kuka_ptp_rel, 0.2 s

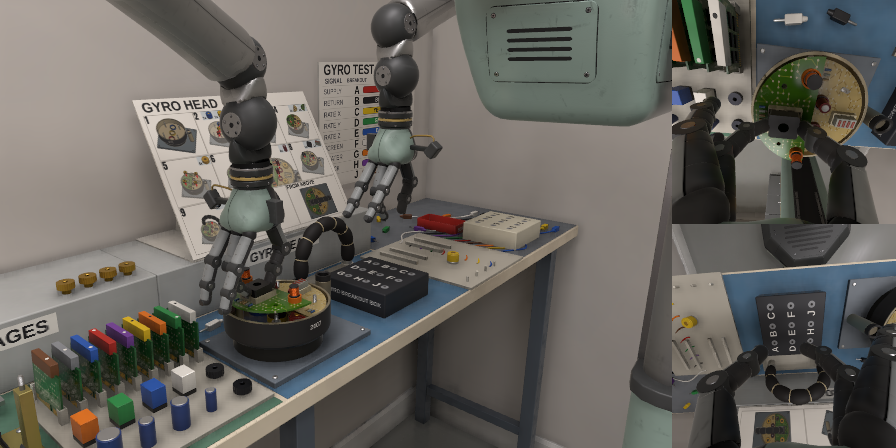R joints 99 38 -117 126 -69 -6 88, 396 -171 174, 0 -1 -100, 4 100 -1, 36, tips 0 -28 144, 23 101 130, 0 26 147, -23 101 131. L joints 92 30 -118 113 -64 -8 -101, 431 133 117, -1 -1 -100, -2 -100 1, 28, tips 0 23 144, 23 -77 145, 0 -23 146, -23 -80 145. Torso joints 843. Base. Camera -135 651 427, 60 -75 -28, -78 -63 0

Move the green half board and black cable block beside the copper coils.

R: GRIP(35.7)
L: PTP_REL {A1 0.32, A2 0.13, A3 0.20, A4 0.40, A5 -0.30, A6 0.21, A7 0.28}
L: GRIP(12.6)
